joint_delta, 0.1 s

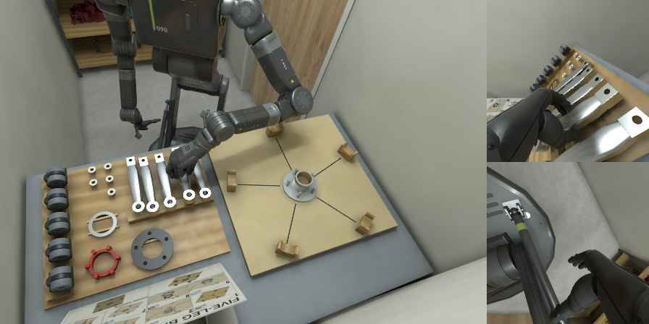R joints -20 10 -15 57 14 -64 67, -43 -211 462, -65 53 -54, 3 -69 -72, 96, tips 15 -12 123, 21 106 124, 4 106 125, -12 107 122, -28 104 102. L joints 33 44 -47 113 53 -54 -14, 443 118 884, 24 -2 -97, -47 87 -13, 28, tips 15 -24 124, 24 -67 125, 6 -66 125, -10 -41 62, -21 -40 55. Torso joints 338. Base. Camera 935 314 1776, -55 0 -84, -17 98 11

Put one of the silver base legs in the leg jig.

R500500500499500500500500t500500500i500500500m500500500r500500500l500500500 L526547530530567475492485t502476493i498512496m500512495r500500497l500500498 B500500500
